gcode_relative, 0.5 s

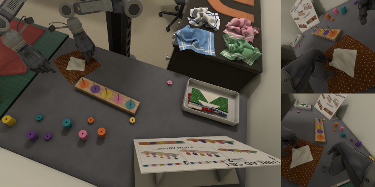R 536 -68 67, -29 18 -94, 53 85 0, 29, tips 15 16 124, 15 77 125, 6 44 74, -10 40 66, -21 39 59. L 389 23 15, 1 0 -100, -53 -85 0, 20, tips 15 -23 124, 14 -73 126, 7 -44 74, -10 -40 66, -22 -39 60. Base. Camera 890 443 740, -49 -9 -87, -33 94 9

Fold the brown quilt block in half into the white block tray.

T1 G91 G1 X0.1 Y-0.7 Z0.2 A0.0 B0.0 C0.0 S29.2
T2 G91 G1 X-3.1 Y-5.0 Z0.0 A0.0 B0.0 C0.0 S0.0
T2 M100 (thumb) 2.9 -25.8 -7.9
T2 M100 (index) 4.9 25.7 -8.3
T2 M100 (middle) 0.1 -0.3 -5.8
T2 M100 (ring) 0.0 0.0 -5.5
T2 M100 (little) 0.7 -0.6 -3.8
